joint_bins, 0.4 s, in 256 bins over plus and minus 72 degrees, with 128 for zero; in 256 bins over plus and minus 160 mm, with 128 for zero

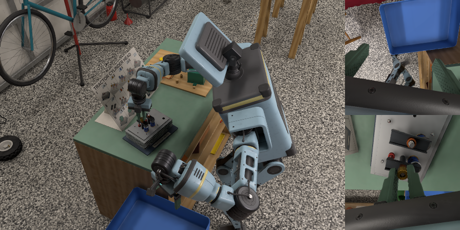R joints 109 8 -74 76 81 -103 166, 540 -6 158, 0 0 -100, -99 17 0, 17. L joints 96 87 -46 107 97 -115 65, 374 512 257, 0 0 -100, 70 -72 0, 110. Torso joints 425. Base. Camera 277 1221 1399, 6 -71 -70, -100 -5 -4

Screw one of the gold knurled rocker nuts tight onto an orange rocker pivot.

130 128 124 127 131 131 61 74 128 128 128 128 128 128 128 255 128 128 128 128
